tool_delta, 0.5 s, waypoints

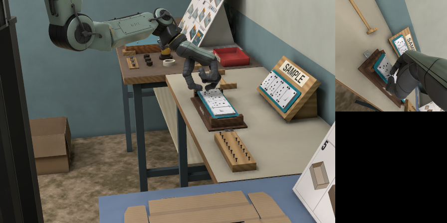R 91 565 1653, 6 90 -43, 99 0 14, 0, tips 22 43 129, 24 69 131, 8 52 89, -14 49 79. Base. Camera 619, -2 36 93, 100 4 0

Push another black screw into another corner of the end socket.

R504490509500500500500t500500500i499500500m500500499r500500501 B500500500
